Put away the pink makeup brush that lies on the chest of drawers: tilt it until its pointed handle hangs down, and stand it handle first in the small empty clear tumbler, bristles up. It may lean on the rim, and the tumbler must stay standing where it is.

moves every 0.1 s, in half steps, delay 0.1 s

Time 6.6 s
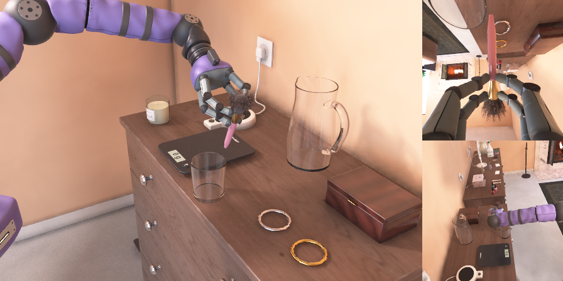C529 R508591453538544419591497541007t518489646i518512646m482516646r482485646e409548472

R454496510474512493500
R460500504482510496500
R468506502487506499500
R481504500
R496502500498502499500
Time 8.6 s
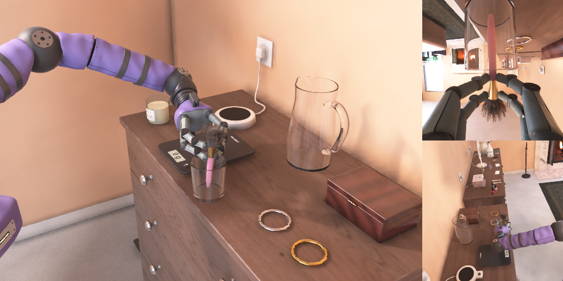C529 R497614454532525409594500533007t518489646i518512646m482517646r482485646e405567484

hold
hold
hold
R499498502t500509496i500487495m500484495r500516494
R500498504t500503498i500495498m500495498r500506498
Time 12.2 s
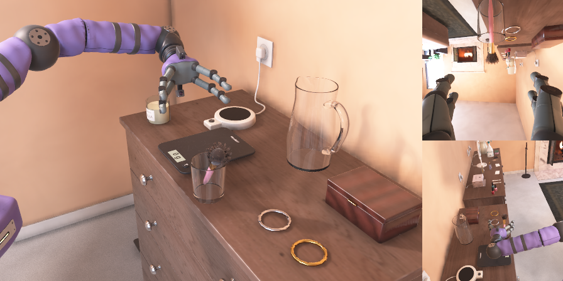C529 R489593477532525409594500533126t518426647i518574647m482574646r482426646e403566485

done
